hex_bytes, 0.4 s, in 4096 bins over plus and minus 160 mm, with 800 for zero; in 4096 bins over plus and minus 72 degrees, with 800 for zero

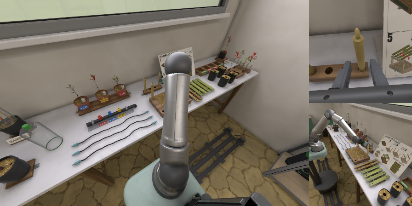R 66 538 787, -43 56 71, 85 0 52, 35. Base. Camera 661, 0 73 69, 100 0 0

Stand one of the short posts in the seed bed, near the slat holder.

83F8019D1800800800AD7800800800
